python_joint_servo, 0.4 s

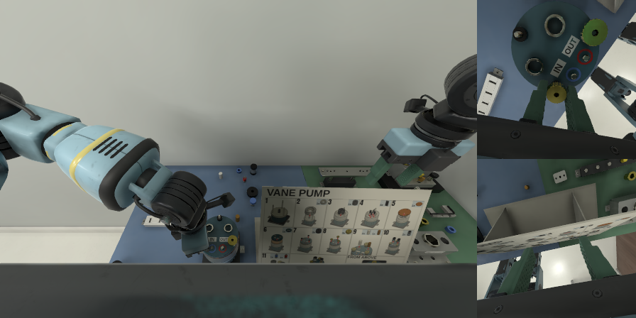R joints 136 71 -116 127 106 -92 54, 324 -331 321, 0 0 -100, -1 -100 0, 60. L joints 108 27 -115 136 -99 68 -146, 251 95 158, 1 -2 -100, -96 -27 0, 25. Torso joints 517. Base. Head 0 46. Camera 93 -1 622, 70 0 -72, 0 -100 0
right.servo_j([2.376, 1.242, -2.020, 2.210, 1.853, -1.605, 0.937])
right.gripper.move(0.060)
left.servo_j([1.882, 0.471, -2.013, 2.372, -1.735, 1.192, -2.540])
left.gripper.move(0.025)
torso.move(0.517)
base.move(0.000, 0.000, 0.000)
head.move(0.000, 0.800)

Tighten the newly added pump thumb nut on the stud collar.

right.servo_j([2.374, 1.241, -2.021, 2.209, 1.852, -1.603, 0.936])
left.servo_j([1.905, 0.457, -2.037, 2.371, -1.732, 1.173, -2.810])
left.gripper.move(0.040)
